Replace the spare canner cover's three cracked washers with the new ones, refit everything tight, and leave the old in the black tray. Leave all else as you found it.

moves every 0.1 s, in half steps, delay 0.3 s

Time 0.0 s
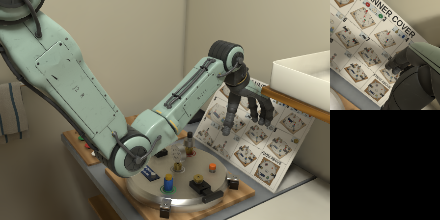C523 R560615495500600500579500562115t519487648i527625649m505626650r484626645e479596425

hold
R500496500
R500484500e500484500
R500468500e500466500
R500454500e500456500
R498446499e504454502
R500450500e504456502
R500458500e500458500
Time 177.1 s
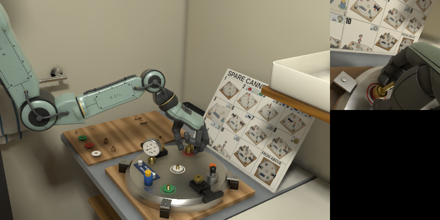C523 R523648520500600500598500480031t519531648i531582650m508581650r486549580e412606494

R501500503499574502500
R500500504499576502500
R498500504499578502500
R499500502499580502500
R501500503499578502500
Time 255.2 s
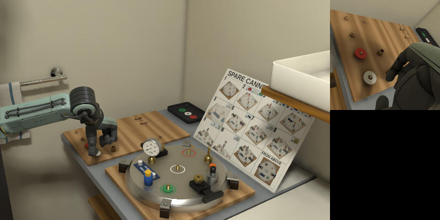C523 R448657525500600499528501596019t522530629i523583630m508552589r487549579e360609482

R500502504
hold
hold
R499504502
R498510504
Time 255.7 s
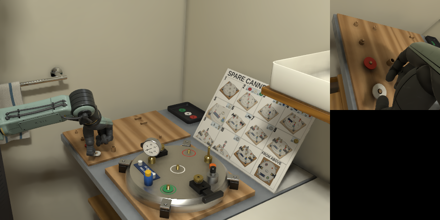C523 R444660532500600500522500598019t522530629i523583630m508552589r487549579e359609479

R498516504
R501520503
R501516503
R500510500
R500506500
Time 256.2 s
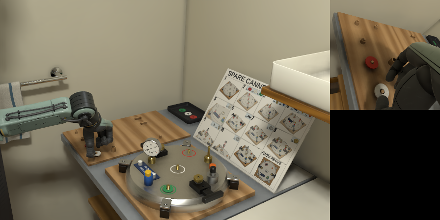C523 R444663532500600500522499598019t522530629i523583630m508552589r487549579e359609479

R500502500
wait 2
Rt500502500i500499500
R500500500499502502500t500505500i501495500
hold
Ri500495500
R500500500501502498500t500499500i499500500
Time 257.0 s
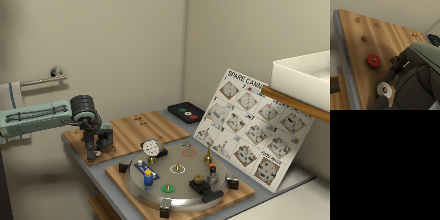C523 R444665532500600501522499598018t522530629i523583630m508552589r487549579e359609479

Rt500499499i500498499m500500499
Rt501502498i501496498m500500496r500500496
Rt501504499i501495499
R500498500499502502500t500504499m500500496
R500494500m500500496r500500497
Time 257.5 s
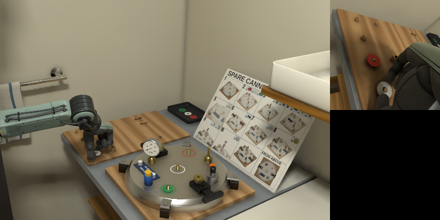C523 R444665532500600500524499597013t522533629i523578630m508552589r487549579e359609479

R500488500m500500496r500500497
R500480500m500500496r500500497
R506468497500502500500i501495498m500500496r500501497
R516458491500504500500
R531450485500508500500m500501497r500501497
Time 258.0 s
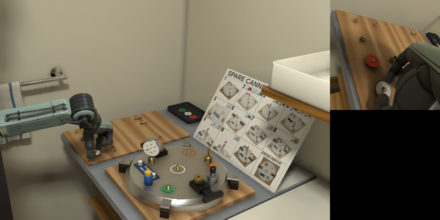C523 R444664532500600500525500597013t522533629i523578631m508553582r487549573e359609479

R543446478500514500500
R562444469500518500500m500501498r500501498
R572442461500522500500
R579442458497524501500r500502499
R581442457497526501500
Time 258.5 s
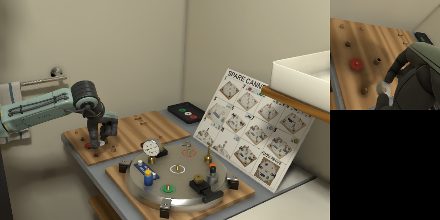C523 R451652529500600501531499595013t522533629i524578631m508554577r487550569e363610481

R581444457498526499500
R581450459500524500500
R579460458500524500500
R580468456498526499500
R581482457498526499500
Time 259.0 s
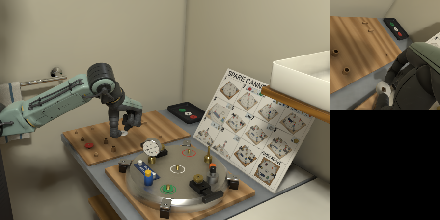C523 R472636518500600500552500586013t522534629i524578631m508554576r487552568e381611485

R581494459498526499500
R579506458498524499500
R578516460499524497500
R570530462499522497500
R557540469498518499500
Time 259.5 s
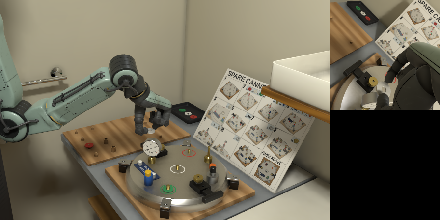C523 R494629506499600500571500571013t522534629i524578631m508554576r487552568e400610484

R543550478498514499500
R531554485499510497500
R514554491
R501550498
R496542503
